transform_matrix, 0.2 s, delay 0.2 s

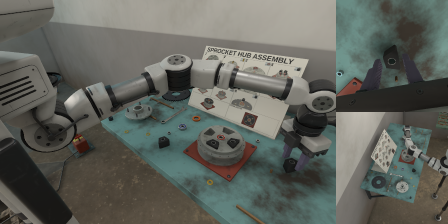R 576 -559 39, 1 0 -100, -75 -66 -1, 40. Base. Camera 75 -438 500, 71 44 -55, 47 -88 -9
matrix: 0.661 -0.750 0.009 0.576 -0.750 -0.661 0.005 -0.559 0.002 -0.010 -1.000 0.039; gripper: 0.040
base: 0.000 0.000 0.000

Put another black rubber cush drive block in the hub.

gripper: 0.028
